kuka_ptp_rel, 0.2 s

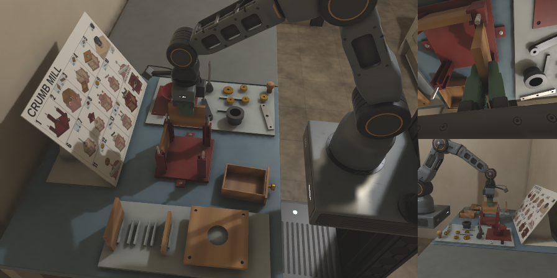R joints 2 25 99 0 56 -2, 523 -14 147, 0 0 -100, 1 -100 0, 7. Torso joints 520. Base. Camera 399 614 782, 7 -64 -77, -99 -12 2

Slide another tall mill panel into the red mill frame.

PTP_REL {A1 0.01, A2 2.47, A3 1.50, A4 0.01, A5 -3.99, A6 -0.02}
GRIP(0.4)
